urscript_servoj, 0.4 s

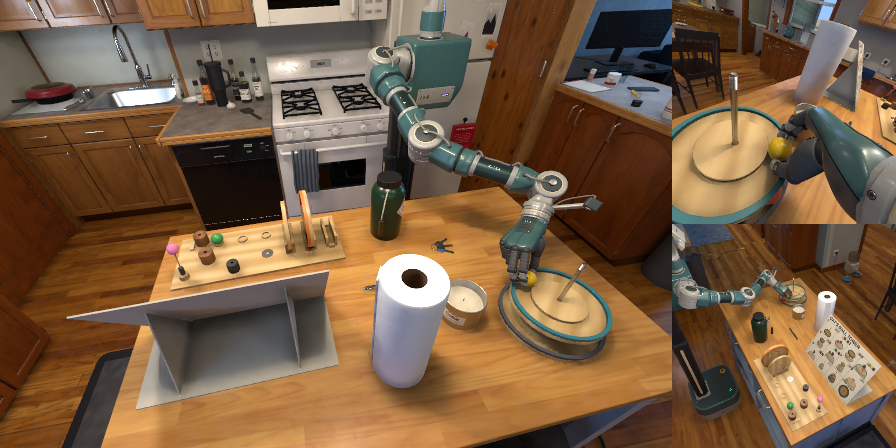R joints 66 -2 -75 45 9 -88 126, 740 -12 88, 44 -3 -90, 34 -92 19, 32, tips 15 23 124, 24 71 125, 6 68 125, -10 43 56, -22 41 51. Torso joints 817. Base. Camera 1121 -534 667, -76 14 -64, 21 98 -4
servoj([1.1482, -0.0430, -1.3074, 0.7924, 0.1492, -1.5403, 2.1990])
rq_move(171)
set_thumb([0.015, 0.023, 0.124])
set_index([0.024, 0.071, 0.125])
set_middle([0.006, 0.068, 0.125])
set_ring([-0.010, 0.043, 0.056])
set_little([-0.022, 0.041, 0.051])
set_torso([0.817])
set_base([0.000, 0.000, 0.0000])

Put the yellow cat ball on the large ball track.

servoj([1.1667, -0.0363, -1.3422, 0.8014, 0.1882, -1.5452, 2.2117])
rq_move(159)
set_thumb([0.015, 0.020, 0.124])
set_index([0.024, 0.074, 0.125])
set_middle([0.006, 0.070, 0.125])
set_little([-0.021, 0.041, 0.051])
set_base([0.000, 0.000, -0.0002])
